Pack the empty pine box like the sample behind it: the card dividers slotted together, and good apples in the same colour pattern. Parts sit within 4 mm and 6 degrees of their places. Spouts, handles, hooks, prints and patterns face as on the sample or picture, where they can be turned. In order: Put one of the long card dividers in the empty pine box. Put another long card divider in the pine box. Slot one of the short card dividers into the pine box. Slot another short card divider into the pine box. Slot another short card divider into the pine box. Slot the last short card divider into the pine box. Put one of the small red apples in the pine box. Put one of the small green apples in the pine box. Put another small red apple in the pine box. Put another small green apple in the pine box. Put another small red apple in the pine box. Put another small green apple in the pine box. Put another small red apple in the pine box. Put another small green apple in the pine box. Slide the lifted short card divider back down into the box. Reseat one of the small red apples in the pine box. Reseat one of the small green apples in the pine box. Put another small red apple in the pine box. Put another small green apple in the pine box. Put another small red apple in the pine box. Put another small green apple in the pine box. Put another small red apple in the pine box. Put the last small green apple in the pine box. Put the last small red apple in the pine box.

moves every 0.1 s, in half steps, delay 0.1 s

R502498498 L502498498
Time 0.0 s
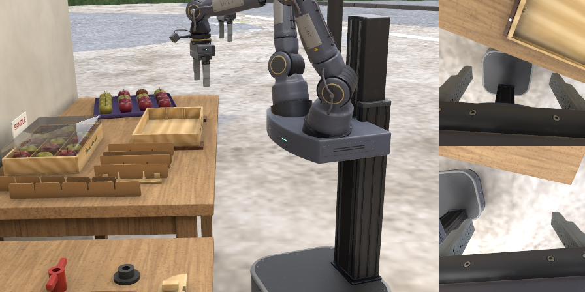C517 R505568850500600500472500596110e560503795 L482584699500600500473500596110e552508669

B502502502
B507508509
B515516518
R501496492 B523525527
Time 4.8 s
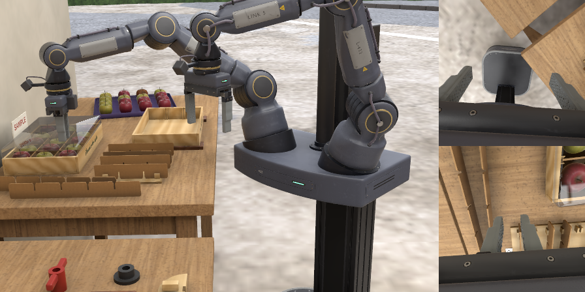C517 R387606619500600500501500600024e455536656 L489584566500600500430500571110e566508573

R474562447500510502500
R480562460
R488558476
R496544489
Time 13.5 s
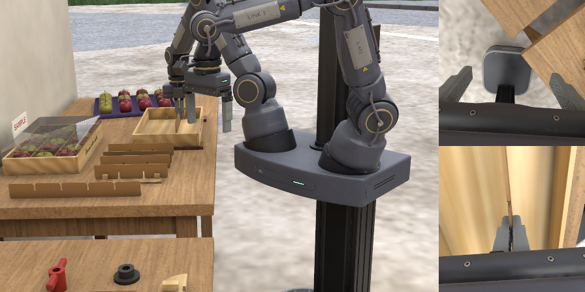C517 R459627742500600499600500499003e488513695 L489584566500600500430500571110e565508573

R502532500
R504528501
R504522499
R502514498
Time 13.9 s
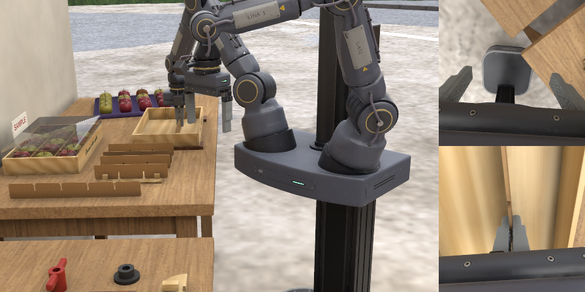C517 R459633742500600500600500499002e484516697 L489584566500600500430500571110e565508573

R502506500
hold
R502500500500500500500
hold
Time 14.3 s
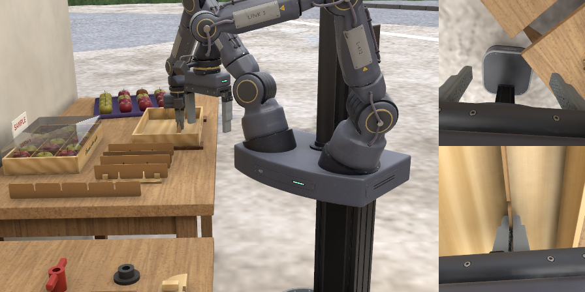C517 R459635742500600500600500499002e483516698 L489584566500600500430500571110e565508573

hold
R502500500500500500521
hold
hold
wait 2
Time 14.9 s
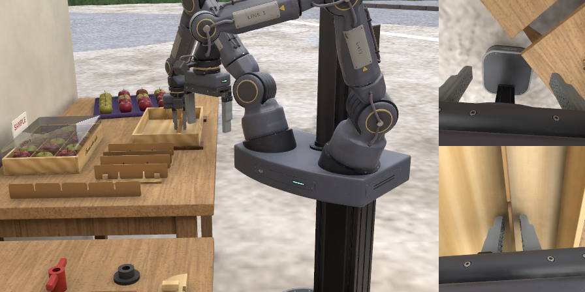C517 R459636742500600500600500499024e483517698 L489584566500600500430500571110e565508573

hold
R502494498
R502474498
R502452498
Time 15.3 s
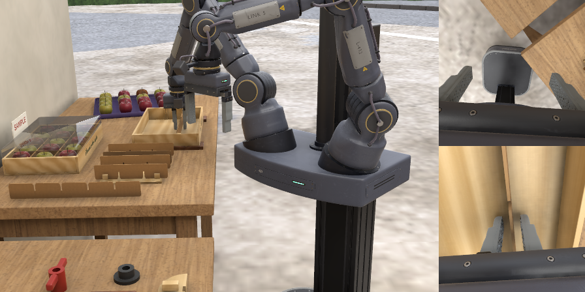C517 R459635741500600500600500499023e483516697 L489584566500600500430500571110e565508573

R498434488
R491432470500498502500
R476446437500490500500
R464464411500482500500
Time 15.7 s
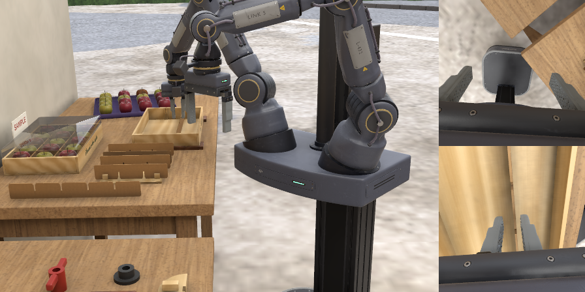C517 R458623737500600500600500500023e491511693 L489584566500600500430500571110e566508573

R457482394500474500500
R455492391500468500500
R455498389498462500500
R457500392498462500500
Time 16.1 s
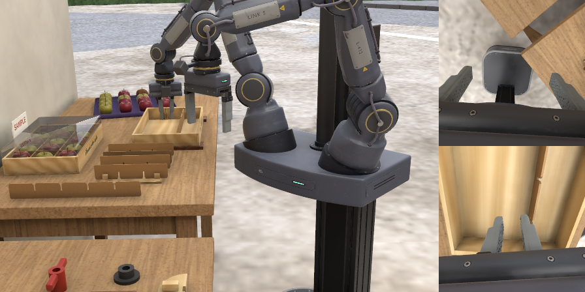C517 R449619719500600501599500516023e498507689 L489584566500600500430500571110e565508573

R457498392498462500500
R459498394500464500500
R459498392500464502500
R457498390500462502500
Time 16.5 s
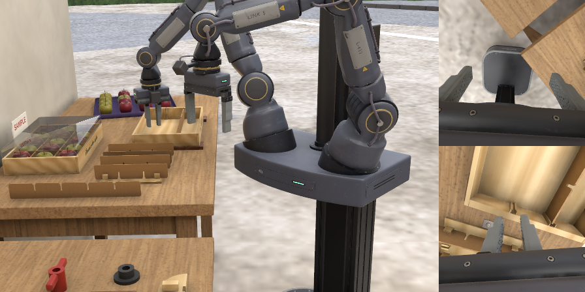C517 R439620694500600501590499544023e496507688 L489584566500600500430500571110e565508573

R455498389498462500500
R455498391498462500500
R457498394500464500500
R457498392500464502500e451520478
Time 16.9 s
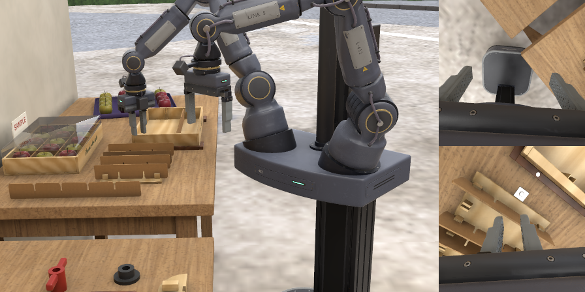C517 R430619672501600500575499567023e489509684 L489584566500600500430500571110e566508573

R457498392500462502500
R456498396498464500500
R457498392498462500500
R455498389500462502500
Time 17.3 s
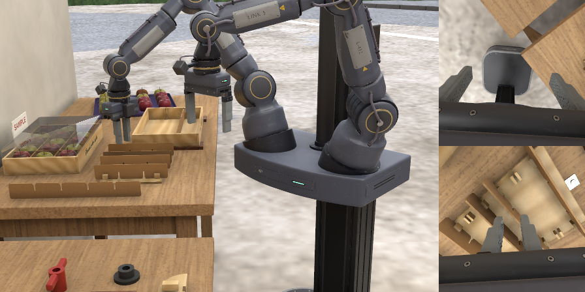C517 R420619650501600500555500584023e479514679 L489584566500600500430500571110e566508573

R457498392500464502500
R457498392500464500500
R459498394500462500500
R459498394500462502500
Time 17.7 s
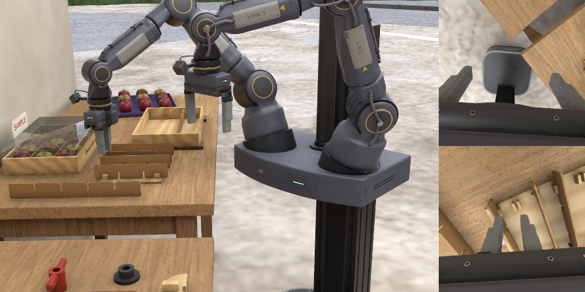C517 R411619627501600501531499595023e468521668 L489584566500600500430500571110e566508573

R457500394498464502500
R457502394498468500500
R461508404500476500500
R467514416500484502500
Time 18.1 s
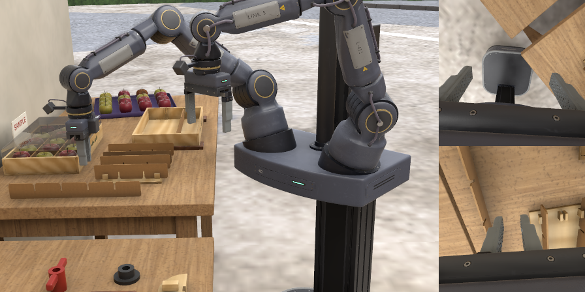C517 R402620606501600500507500600023e459532655 L489584566500600500430500571110e566508573

R477522440500492502500
R487524466
R496516487
hold
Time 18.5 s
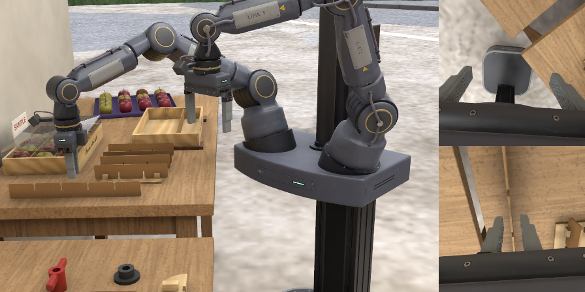C517 R397625595501600500502500600023e454542644 L489584566500600500430500571110e566508573

R502498500
hold
R502502500
R502514500
R502528500500498502500
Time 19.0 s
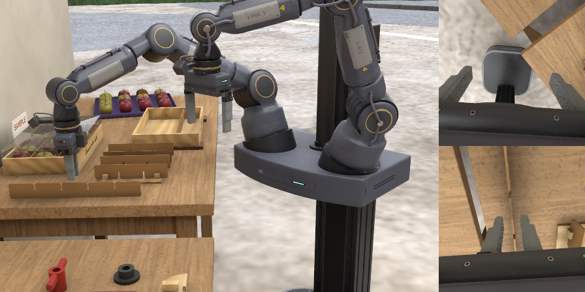C517 R397625595500600500502500600023e454543643 L489584566500600500430500571110e566508573

R502542500
R504546501
R504540503
R502528500
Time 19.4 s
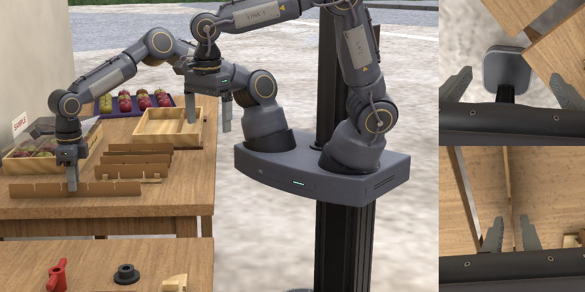C517 R397634595500600500501500600023e453546642 L489584566500600500430500571110e566508573

R502514500
hold
hold
R504496501500500500477
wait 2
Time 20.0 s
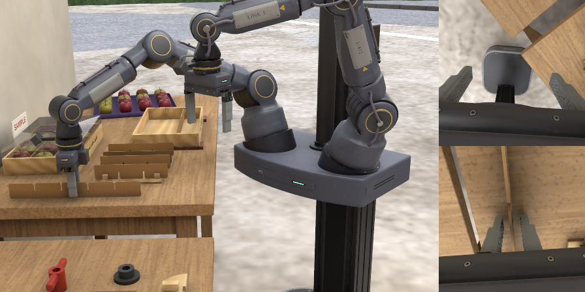C517 R397637595500600500501500600023e452548642 L489584566500600500430500571110e566508573

R502498500
hold
hold
hold
